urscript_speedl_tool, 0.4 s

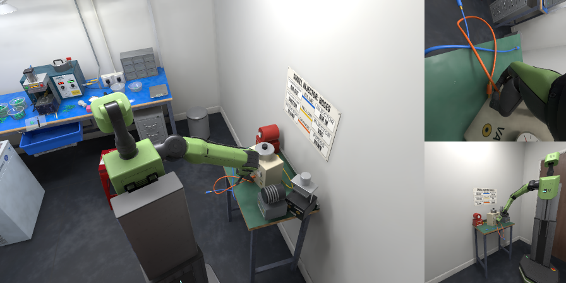R 143 1291 1128, 60 80 5, -45 28 85, 0, tips 18 36 104, 20 52 106, 7 45 63, -10 43 56. Base. Camera 2131, -5 65 76, 100 7 0

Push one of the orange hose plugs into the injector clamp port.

speedl(in_tool([-0.005, 0.007, -0.002, 0.00, -0.03, 0.01]), a=5)
rq_move(255)
set_thumb([0.000, 0.000, 0.000])
set_index([0.000, 0.000, 0.000])
set_middle([0.000, 0.000, 0.000])
set_ring([0.000, 0.000, 0.000])
set_base([0.000, 0.000, 0.000])
